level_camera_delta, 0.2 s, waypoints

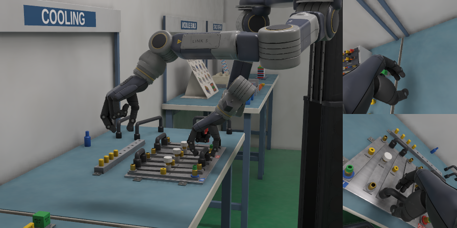R 106 381 1436, 0 100 0, -96 0 27, 39, tips 15 20 124, 23 73 125, 6 74 126, -10 40 70, -21 39 60. L -131 243 1177, 0 100 0, 97 0 24, 26, tips 15 -26 124, 24 -67 126, 7 -68 126, -9 -40 65, -22 -38 59. Base. Camera 440, 0 18 98, 100 0 0

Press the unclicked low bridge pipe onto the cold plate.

R501494508500500500500t500500500i500500500m500500500r500501497l500500500 L500500500500499500501t500499500m500500500r500500500l500500499 B500499500
